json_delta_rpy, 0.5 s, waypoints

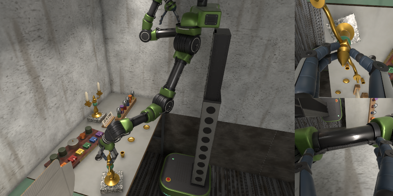R 269 -207 1615, 0 0 -100, 100 0 0, 126, tips 0 -75 146, 12 74 147, -12 74 147. L 415 685 1013, -2 1 -100, 100 -6 -2, 17, tips 0 19 144, 12 -16 146, -12 -15 145. Base. Camera -22 1383 1854, 25 -83 -49, -96 -28 -1

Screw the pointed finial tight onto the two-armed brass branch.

{"right": {"position": {"x": -0.2, "y": -0.1, "z": 0.1}, "rotation": {"roll": 0.1, "pitch": 0.0, "yaw": 0.0}}, "left": {"position": {"x": 0.4, "y": -1.1, "z": 1.6}, "rotation": {"roll": -0.2, "pitch": -0.8, "yaw": -71.4}, "grip": 0.02, "thumb": {"thumb_x": 0.0, "thumb_y": -9.9, "thumb_z": -4.0}, "index": {"index_x": 0.0, "index_y": 9.1, "index_z": -3.1}, "middle": {"middle_x": 0.0, "middle_y": 7.0, "middle_z": -2.0}}}
